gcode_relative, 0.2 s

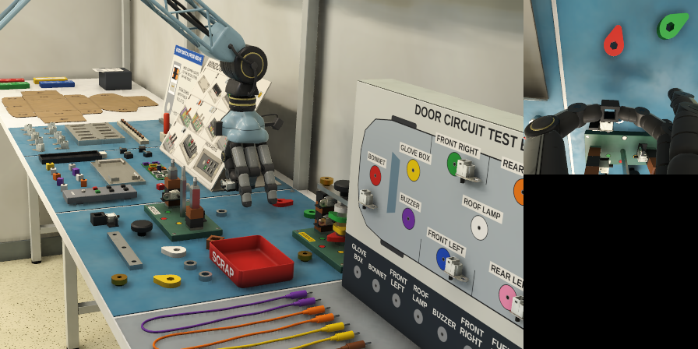R 810 116 57, 0 -2 -100, -12 -99 2, 21, tips 0 -25 157, 30 103 173, 0 20 159, -30 102 173. Base. Camera -37 -1268 564, 52 80 -28, 84 -54 4

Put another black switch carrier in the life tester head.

G91 G1 X-34.7 Y12.2 Z26.1 A0.1 B0.0 C21.5 S6.7
M100 (index) 0.0 -1.6 0.9
M100 (ring) 0.0 -1.1 0.4
